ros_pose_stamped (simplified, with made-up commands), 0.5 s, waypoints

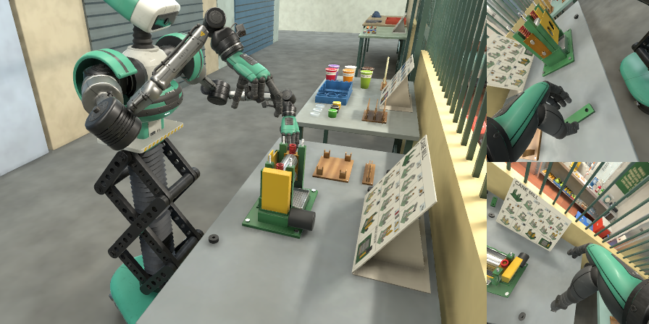R 505 -219 423, 0 0 -100, 100 -8 0, 96, tips 15 -12 123, 24 105 124, 6 106 125, -10 40 66, -21 39 59. L 428 349 60, -1 1 -100, -35 94 1, 42, tips 15 -18 125, 21 -76 126, 4 -75 126, -13 -76 122, -28 -78 109. Base. Camera 809 -1043 706, -34 83 -44, 93 38 -1
right_pose: {position: {x: 0.5052, y: -0.2194, z: 0.4229}, orientation: {x: -0.735, y: -0.678, z: 0.001, w: 0.001}}
right_gripper: {position: 0.0960}
right_thumb: {thumb_x: 0.0148, thumb_y: -0.0123, thumb_z: 0.1229}
right_index: {index_x: 0.0240, index_y: 0.1054, index_z: 0.1244}
right_middle: {middle_x: 0.0064, middle_y: 0.1065, middle_z: 0.1252}
right_ring: {ring_x: -0.0097, ring_y: 0.0402, ring_z: 0.0661}
right_little: {little_x: -0.0210, little_y: 0.0386, little_z: 0.0591}
left_pose: {position: {x: 0.4285, y: 0.3490, z: 0.0600}, orientation: {x: 0.177, y: -0.984, z: -0.005, w: 0.004}}
left_gripper: {position: 0.0424}
left_thumb: {thumb_x: 0.0152, thumb_y: -0.0179, thumb_z: 0.1247}
left_index: {index_x: 0.0213, index_y: -0.0756, index_z: 0.1258}
left_middle: {middle_x: 0.0035, middle_y: -0.0751, middle_z: 0.1258}
left_ring: {ring_x: -0.0126, ring_y: -0.0757, ring_z: 0.1219}
left_little: {little_x: -0.0275, little_y: -0.0776, little_z: 0.1092}
base: {forward: 0.0000, left: 0.0000, turn_left: 0.000}

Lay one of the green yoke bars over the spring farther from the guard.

right_pose: {position: {x: 0.5054, y: -0.2192, z: 0.4226}, orientation: {x: -0.735, y: -0.678, z: 0.001, w: 0.001}}
right_thumb: {thumb_x: 0.0148, thumb_y: -0.0126, thumb_z: 0.1234}
right_index: {index_x: 0.0239, index_y: 0.1051, index_z: 0.1245}
right_middle: {middle_x: 0.0064, middle_y: 0.1066, middle_z: 0.1251}
right_ring: {ring_x: -0.0098, ring_y: 0.0403, ring_z: 0.0663}
right_little: {little_x: -0.0209, little_y: 0.0388, little_z: 0.0584}
left_pose: {position: {x: 0.4336, y: 0.3516, z: 0.0171}, orientation: {x: 0.170, y: -0.985, z: -0.001, w: 0.002}}
left_thumb: {thumb_x: 0.0153, thumb_y: -0.0179, thumb_z: 0.1247}
left_index: {index_x: 0.0213, index_y: -0.0758, index_z: 0.1259}
left_middle: {middle_x: 0.0036, middle_y: -0.0753, middle_z: 0.1259}
left_ring: {ring_x: -0.0125, ring_y: -0.0758, ring_z: 0.1219}
left_little: {little_x: -0.0275, little_y: -0.0778, little_z: 0.1092}
